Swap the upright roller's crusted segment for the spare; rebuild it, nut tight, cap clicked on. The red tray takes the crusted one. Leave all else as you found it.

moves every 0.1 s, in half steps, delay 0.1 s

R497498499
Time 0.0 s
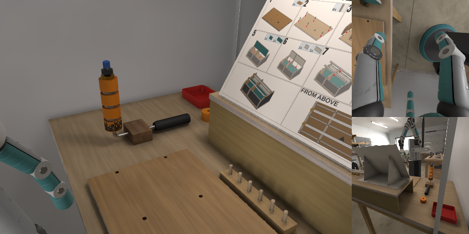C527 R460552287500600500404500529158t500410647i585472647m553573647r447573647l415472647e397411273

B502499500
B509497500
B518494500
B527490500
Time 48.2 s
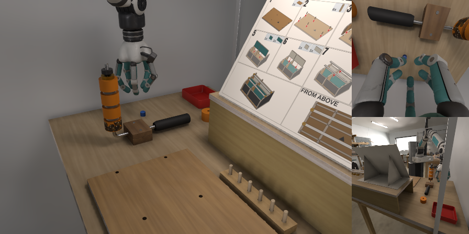C527 R470583466500600500406500535038t500473646i525492645m515521645r484522645l475492645e427473385

R484470485501536502500t500501500i498501500m499499500r500499500l501500500
R484470485499536503500t500506497i491503496m495493496r505493496l508503496
R486470484498536501500t500498501i504499502m502503502r498502502l496499502
R484470485500534500500r498503503
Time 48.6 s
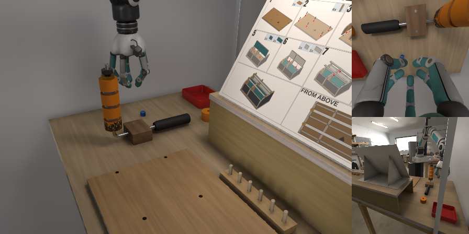C527 R467577463500600500419500558023t500479644i517495643m511515643r488516642l482494643e425468382

R484470485500534500500i509497504
R486470484500536500500
R486470484500536500500
R486470484500534500500
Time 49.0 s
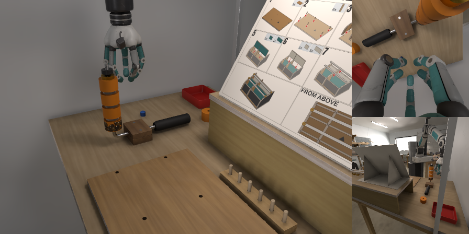C527 R464571460500600500437500578036t500474647i525492647m515521647r485521647l475492647e422462378

R486470484500534500500
R486470484500536500500
R485472482500536500500
R487470481500536500500
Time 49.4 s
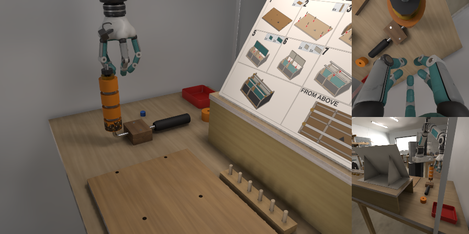C527 R460565457500600500460500592036t500474647i525492647m515521647r485521647l475492647e419457373

R487470481501534502500
R489472481501534502500
R488472479498536501500
R490472478498536501500
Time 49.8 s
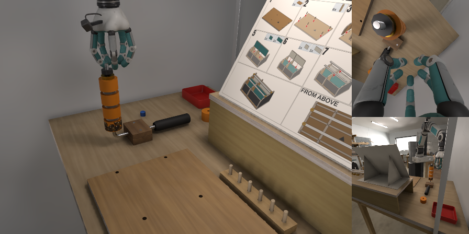C527 R458559453500600500486500599036t500474647i525492647m515521647r485521647l475492647e417453369

R490472478500534500500
R493474475500534500500
R492474473500536500500
R494476472500536500500
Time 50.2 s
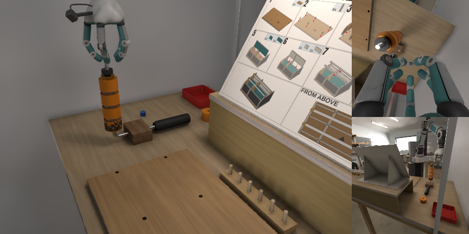C527 R456553448500600500512500599036t500474647i525492647m515521647r485521647l475492647e414449364

R496478472500536500500
R499480468500536500500
R501480468500534500500
R503484467500534500500
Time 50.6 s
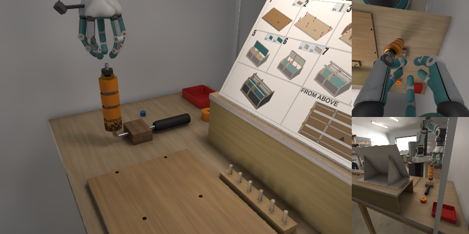C527 R455549442500600500539500592036t500474647i525492647m515521647r485521647l475492647e412445358

R506490464500536500500
R508496463500536500500
R509500465501536502500
R510506469501534502500
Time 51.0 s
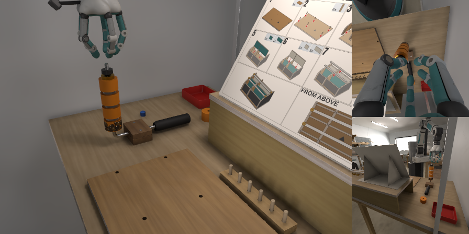C527 R456547435500600500562500579036t500474647i525492647m515521647r485521647l475492647e411443353

R511514471498534501500
R507522478498534501500
R505524485500530500500
R503520490500522500500
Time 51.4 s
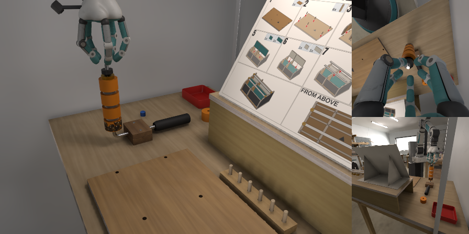C527 R458551430499600500580501560036t500474647i525492647m515521647r485521647l475492647e412443352

R501516496500512500500
R499522498500506500500
R501528497
R501520497
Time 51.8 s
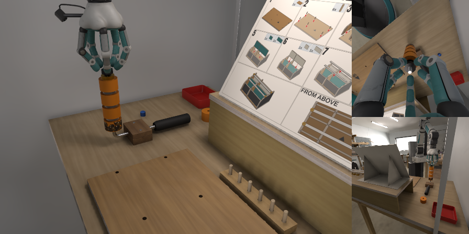C527 R458556430499600500585501553036t500474647i525492647m515521647r485521647l475492647e413444354

hold
hold
Rt500502500i498501500m499498500r501499500l502501500
Rt500505500i495502500m497496500r503496500l505502500
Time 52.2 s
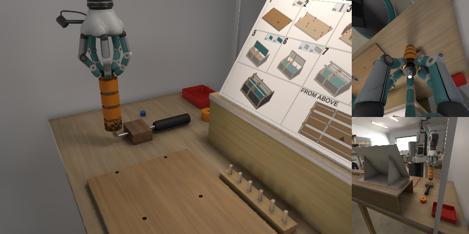C527 R458558430499600500585501553036t500474647i525492647m515521647r485521647l475492647e414444354

Rt500505500
Rt500505500i495502500m497496500r503496500l505502500
Rt500503499i496501498m497497498r502497498l504501498
Rt500509495i488503493m493490493r507490493l512504493
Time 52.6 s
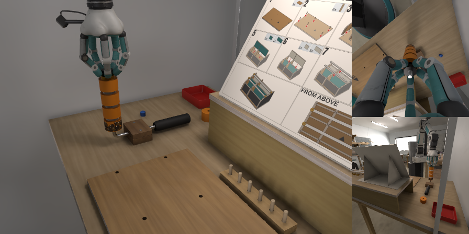C527 R458558430499600500585501553027t500478647i520494647m512517647r488517647l479494647e413444354

Rt500514492i481506488m488483488r512484488l519506488
Rt500515491i481506488m488483487r512483488l520506487
Rr511484489
Rm489484489l519506489
Rm490484489l518506489
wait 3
R499494498502490499500
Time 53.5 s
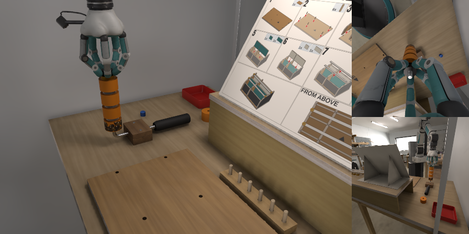C527 R458558430499600500585501553023t500480646i518494645m511516645r489516645l481494645e414444354

R499494498502478499500
R499494498500460500500
R499494498500440500500m491483489l518508489
R501494497500420500500
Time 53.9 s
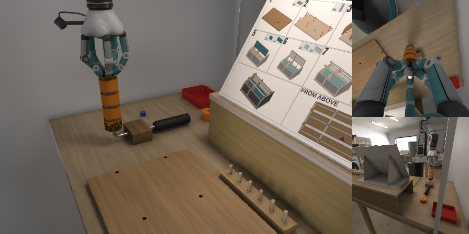C527 R458558430500600500571500571023t500480646i518495645m510516645r488515645l482493645e413444354

R501494497500404500500t500515491i481504488m491481488r512484488l519509488
R499494498500396500500
R499494498502394499500t500516491i479505487m490480487r512483487l520510487
R501494497502396499500t500517490i478506486m490479486r513482486l521510486
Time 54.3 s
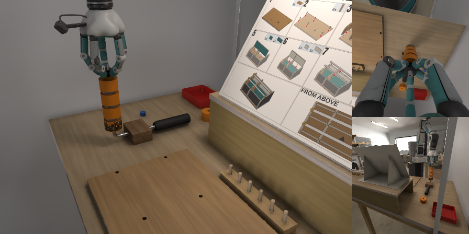C527 R458558430500600500507500600023t500480646i518495645m511516645r489515645l482494645e413444354

R501494497500396500500
R501494497500394500500r512482487l521509486
R501494497500394500500
R501494497500396500500
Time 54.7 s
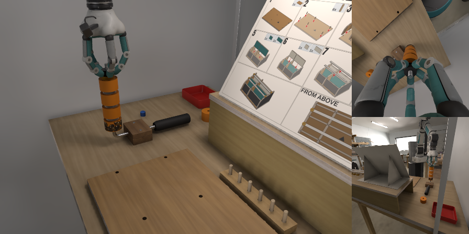C527 R458558430500600500435500576023t500480645i518494645m511516645r489516645l482494645e413444354

R501494497500396500500
R501494497502394499500
R501494497502394499500
R501494497500396500500
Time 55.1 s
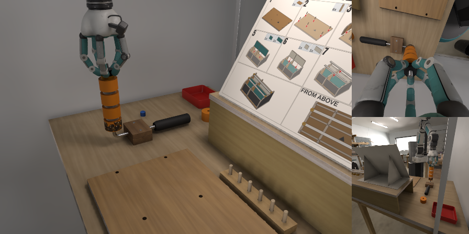C527 R458558430500600500400500508023t500480645i518494645m511516645r489516645l482494645e413444354

R502494499500398500500
R502494499500410500500r511481486l521508486
R501494497500428500500
R502494499500452500500
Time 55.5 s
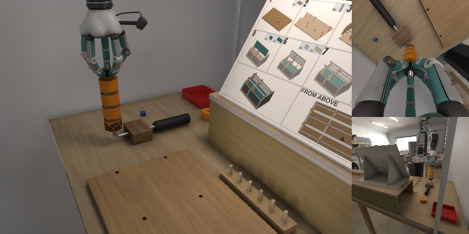C527 R458558430500600500419500441023t500480645i518494645m511516645r489516645l482494645e413444354

R502494499502470499500
R502494499502486499500
hold
hold
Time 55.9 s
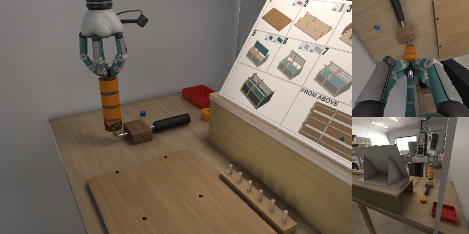C527 R458558430500600500432500427023t500480645i518495645m511516645r489516645l482494645e413444354

R502494499500498500500t500509496i489503494m494489494r506490494l511504494
Rt500499500i499500500m500499500r500499500l501500500
R502494499500510500500i501500500m501500500r500501500l499500500
R501496497500524500500
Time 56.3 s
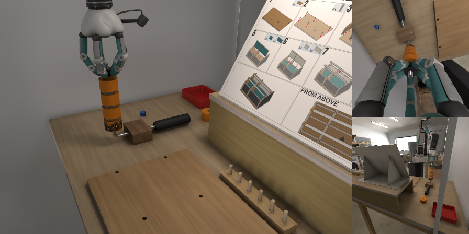C527 R458558430500600500431500428027t500478646i520494646m512518646r488517646l480494646e413444354

R499496498500544500500t500499499i500500499m500500499r500500499l500500499
R499498498500562500500t500499500i501500500m500500499r499499499l499499500
R499498498502582499500t500497500i502499500m501502499r498500499l498499500
R501500497502598499500t500498500i502500499l498499500
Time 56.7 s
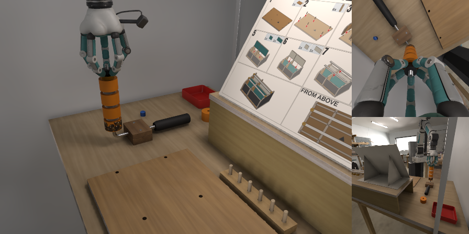C527 R458558430500600500407500464029t500477645i521493646m513518646r488518645l479494646e413444354

R499498498500606500500t500499500
R499498498500608500500
R499498498500606500500i501499500m500501500r499501500l499499500
R501500497500606500500t500499501i501499501m501501501r499501501
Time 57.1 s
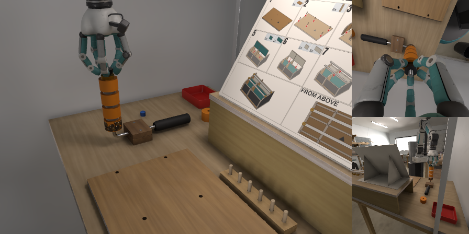C527 R458558430500600500409500542031t500476645i523493645m514519645r487519645l478493645e413444354

R501500497500608500500r499502501l499499501
R499498498500608500500t500498501i502499501m501501501r499502501l498500501
R499498498500606500500r499501501l498500501
R501498497500606500500r499501501
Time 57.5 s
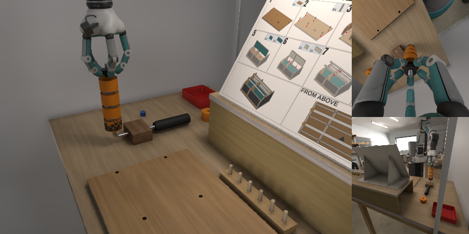C527 R458558430500600500466501594035t500475646i524492646m515520646r486521646l476492646e413444354

R501498497502608499500t500499500
R499498498502608499500m501501500l499499500
R499498496500606500500i501500501
R501498497501606502500
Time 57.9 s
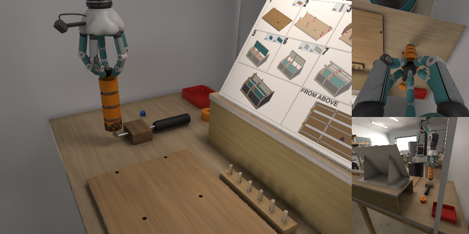C527 R458558430500600500544500590036t500474646i525492646m515521646r485521647l475492646e413444354

R501498497500608500500
R501498497500608500500
R499498498500606500500
R499498498502606499500
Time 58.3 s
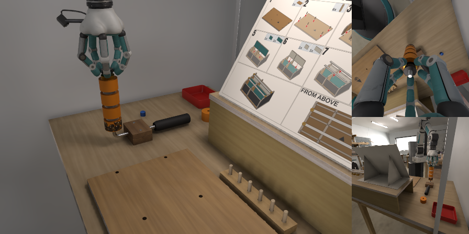C527 R458558430500600500595500531037t500474646i526492647m516521646r485521647l475492646e413444354

R499498498502608499500
R499498498500608500500
R501498497500606500500
R501500497500606500500
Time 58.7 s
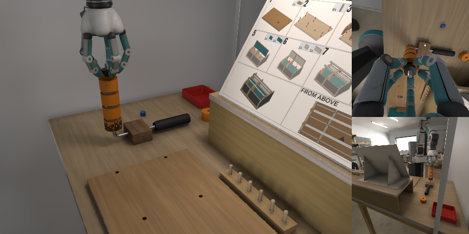C527 R458558430500600500588500453037t500474646i526492647m516521646r485521647l475492646e413444354

R501498497500608500500
R499498498500608500500t500501500i498501500r501498500l501501500
R499498498500606500500t500505500i495502500m498497500r503496500l504502500
R499498498500604500500i495502500r503496500
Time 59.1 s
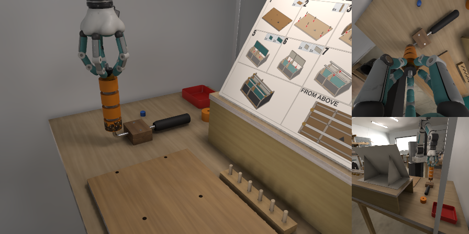C527 R458558430500600500528500404035t500475646i524492647m515521646r486520647l476492646e413444354

R501498497500590500500t500505500i494502500r503496500l504501500
R501498497500572500500t500504500m498497500r502497500l505501500
R499498498502550499500t500501500m498497500r500499499
R499500498501528497500m499499500r501497499l501500500
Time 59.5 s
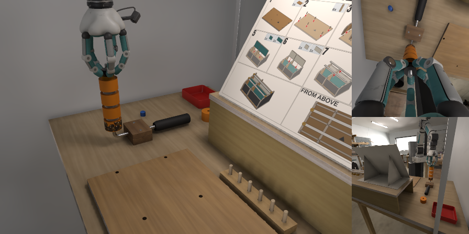C527 R458558430500600500473500404027t500479647i520493648m513518646r488519648l480494647e413444354

R499500498500504500500t500507497i488504494m495493496r507489494l509503495
R501498497500484500500t500514493i479507488m489486490r513481488l518506489
R501498497500462500500t500519489i472509481m485480484r516476482l525508483
R499498498500440500500i474509483m487481486r517477483l523508485
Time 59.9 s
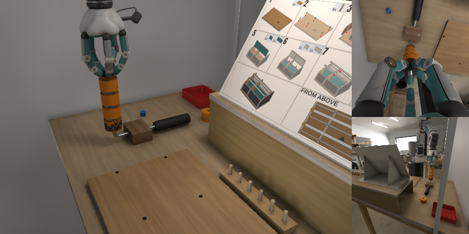C527 R458558430500600500483500401023t500481646i518494647m511516645r488516647l482494646e413444354

R499496498500418500500t500516490i476509483m488482487r517479483
R501496497500400500500t500516490i476509483r518479483l523507485
R501496497500394500500i475509483m487482486r518478482
R501496497500394500500
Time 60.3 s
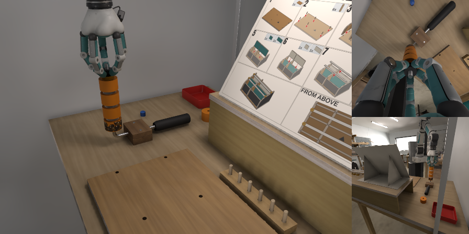C527 R458558430500600500550500413023t500482646i517493646m511516645r488516647l482495645e413444354

R501496497500392500500
R501496497500392500500
R501496497500392500500
R501496497500394500500
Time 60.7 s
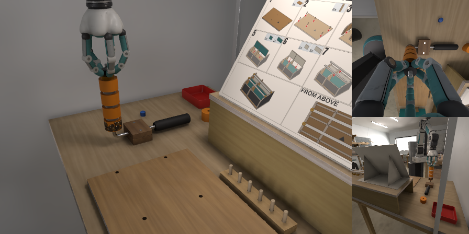C527 R458558430500600500597500475023t500481646i517493646m511516645r488516647l482495646e413444354

R501496497501394502500
R502496499501392502500
R502496499500392500500
R502496499500392500500t500517490i476511483m488482487r519479482l523506485
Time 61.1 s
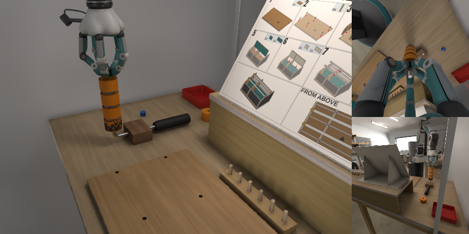C527 R458558430500600500585500552023t500481646i517493646m511516645r488516646l482494646e413444354

R502496499500392500500
R502496499500394500500
R502496499502394499500
R502496499502392499500
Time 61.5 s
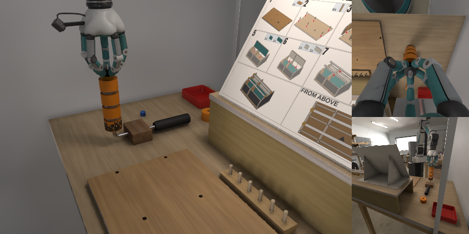C527 R458558429500600500522500598023t500481646i518493646m511515645r488516646l482494645e413444354

R502496499500392500500
R500496500500392500500
R500496500500394500500
R500496500500394500500
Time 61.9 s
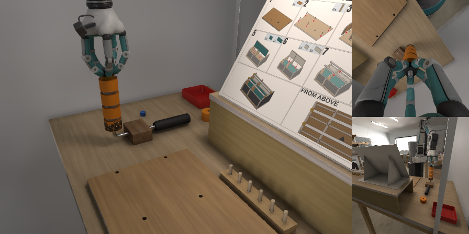C527 R458558429500600500445500584023t500481646i518493646m512516645r489517646l482494645e413444354

R500496500500392500500
R500496500500392500500
R499496498500392500500
R499496498500392500500
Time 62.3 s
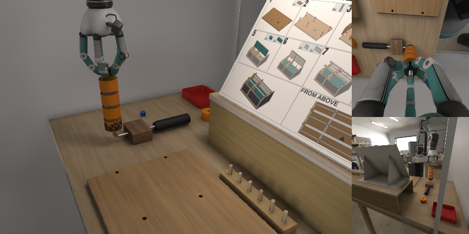C527 R458558430500600499402500519023t500481646i518493646m512516645r489517646l482495645e413444354

R499496498501394502500
R499496498501396502500
R499496498502410499500
R499496498502428499500
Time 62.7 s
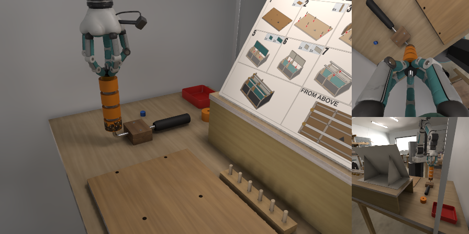C527 R458558430500600500415500447023t500481646i518493646m512516645r489517646l482495645e413444354

R499496498500450500500
R499496498500470500500
R499496498500486500500i475512482r519478481l523505486
hold
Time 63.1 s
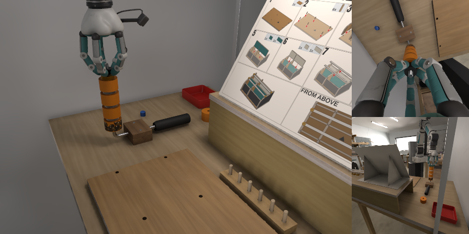C527 R458558430500600500432500427023t500481646i518493646m512516645r489517646l482495645e413444354

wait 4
R499494496
hold
hold
R499498498
hold
hold
hold
R499496498500498500500t500511494i484508491m492489493r512486490l514503493
R499494496t500502499i497502499m499498499r502497499l503501499
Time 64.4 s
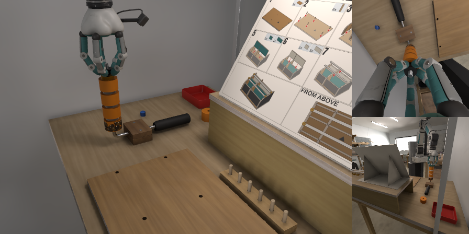C527 R458558430500600500432500427023t500481646i518493646m512516645r489517646l482494645e413444354

R499494496500508500500t500499500i501500500m501500500r500501500l499500500
R499496498500522500500
R499496498500542500500t500500499i500500499m500501499r500501499l500500499
R499498498500560500500t500500499i500501499r499500499l500499499
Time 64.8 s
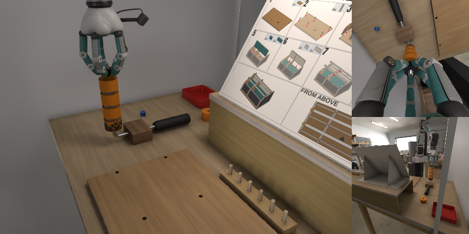C527 R458557430500600500424500435027t500479646i520492647m514517646r488518647l480494646e413444354

R499498498500582500500t500496500i503500499m501504500r497503500l497498500
R499498498500598500500t500496500l497498499
R499498498500606500500t500496500m501503500
R501498497500608500500t500499500i503500500m501501500l498500500
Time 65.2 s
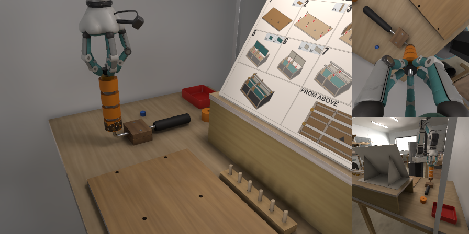C527 R458557430500600500400500493033t500476646i522492646m514520645r486520647l478493645e413444354

R501498497500608500500t500499500m501500501l499500501
R501500497500606500500m501500501l499500501
R499500498500606500500t500499501m500501501r499500500l499499501
R499498498500608500500
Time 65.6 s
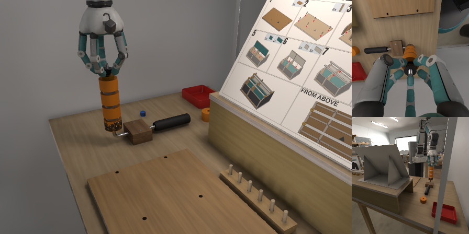C527 R458557430500600500425500567036t500474646i525492646m515521646r485521647l476492646e413444354

R499498498500608500500m500501500
R501498497500606500500
R501498497500606500500
R501498497500606500500l499500500
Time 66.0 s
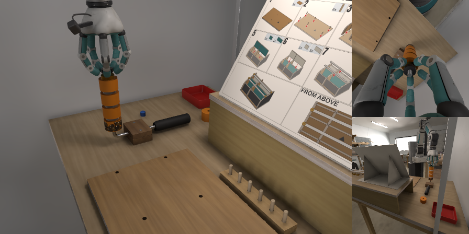C527 R458557430500600500496500600037t500474647i525492646m515522646r484521647l476492646e413444354

R499498498500608500500
R499498498500608500500
R501498497500606500500
R501498497500606500500
